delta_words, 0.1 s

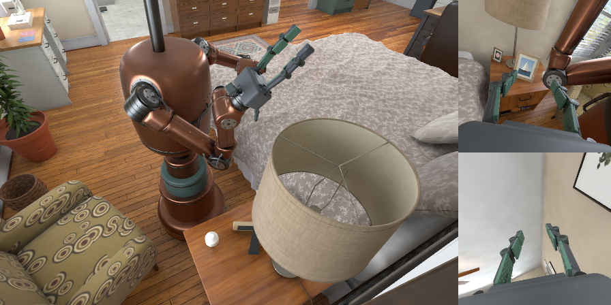R 159 227 556, 62 -78 -1, 29 24 -92, 58. L 77 669 844, 0 43 -91, -100 -5 -2, 86. Camera 1079, 0 73 68, 100 -1 0

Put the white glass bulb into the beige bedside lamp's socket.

R right 24 down 82 away 60 tipnear 19 cw 2 L left 28 down 53 near 38 tipaway 2
